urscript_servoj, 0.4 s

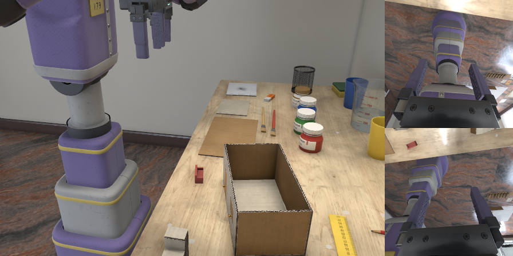R joints 66 68 -42 114 90 -115 41, 304 -267 1130, 0 0 -100, 0 -100 0, 68. L joints 69 21 -66 132 83 -115 105, 226 21 1075, 0 0 -100, 0 -100 0, 68. Torso joints 463. Camera 493 -774 1246, -21 87 -44, 97 23 -2
servoj([1.1573, 1.1937, -0.7385, 1.9849, 1.5791, -2.0049, 0.7242]) # right
rq_move(0) # right
servoj([1.2095, 0.3603, -1.1571, 2.2972, 1.4435, -2.0111, 1.8287]) # left
rq_move(0) # left
set_torso([0.463])

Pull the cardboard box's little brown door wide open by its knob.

servoj([1.1540, 1.2040, -0.7257, 2.0023, 1.5839, -2.0010, 0.7305]) # right
servoj([1.2324, 0.3649, -1.1736, 2.3113, 1.4498, -1.9966, 1.8451]) # left
set_torso([0.426])
